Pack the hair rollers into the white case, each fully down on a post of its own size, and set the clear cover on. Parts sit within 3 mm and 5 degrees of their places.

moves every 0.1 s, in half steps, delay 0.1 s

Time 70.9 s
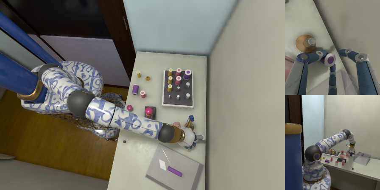C569 R548692260565576497534467412039t500472647i523513646m476515647e436612284

Rt500504499i499499500m503498499
Rt500509498i496498498m507495497
R500490500t500510498i495497497m509494497
R500476500t500507498
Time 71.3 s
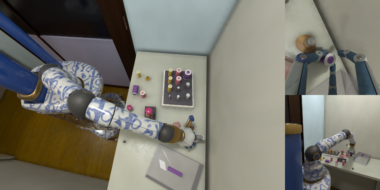C569 R548691260565576497534467412034t500474647i519511645m477515647e436612284

R498454501m507493497
R499436502e486470502
R499418511
R500408521
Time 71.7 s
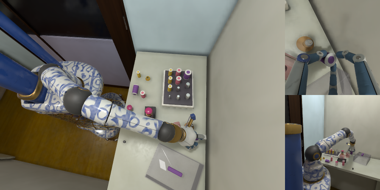C569 R548681260565576497534467412032t500474647i517510644m478516646e433605285

R500412546501500502500
R499424563501502502500m505492497
R499444579501504502500
R499460592501504502500
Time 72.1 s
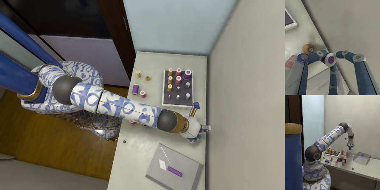C569 R548663271564577496533468411032t500474647i517510644m478516646e431593294

R498476598501504502500
R497490601501504502500
R497500601
R498506602500502500500
